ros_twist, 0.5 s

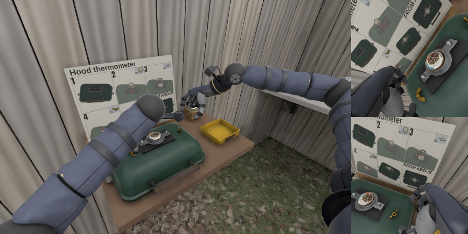R 566 -286 151, 6 45 -89, 99 -13 0, 44, tips 15 7 119, 15 87 120, 6 44 74, -10 40 66, -22 39 60. L 593 -39 106, 12 27 -96, -96 28 -4, 30, tips 16 -16 108, 16 -78 110, 7 -44 74, -10 -41 66, -21 -39 59. Camera 181 141 486, 62 -58 -53, -67 -74 2

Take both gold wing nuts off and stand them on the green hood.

right_twist: {linear: {x: 0.000, y: 0.000, z: 0.000}, angular: {x: 0.00, y: 0.00, z: 0.00}}
right_gripper: {position: 0.044}
right_thumb: {thumb_x: 0.000, thumb_y: 0.000, thumb_z: 0.000}
right_index: {index_x: 0.000, index_y: 0.000, index_z: 0.000}
right_middle: {middle_x: 0.000, middle_y: 0.000, middle_z: 0.000}
right_ring: {ring_x: 0.000, ring_y: 0.000, ring_z: 0.000}
right_little: {little_x: 0.000, little_y: 0.000, little_z: 0.000}
left_twist: {linear: {x: 0.001, y: 0.006, z: -0.015}, angular: {x: 0.34, y: -0.06, z: -0.07}}
left_gripper: {position: 0.028}
left_thumb: {thumb_x: 0.002, thumb_y: 0.003, thumb_z: -0.002}
left_index: {index_x: 0.001, index_y: -0.002, index_z: -0.004}
left_middle: {middle_x: -0.001, middle_y: 0.000, middle_z: 0.005}
left_ring: {ring_x: 0.000, ring_y: 0.000, ring_z: 0.005}
left_little: {little_x: -0.002, little_y: 0.001, little_z: 0.004}
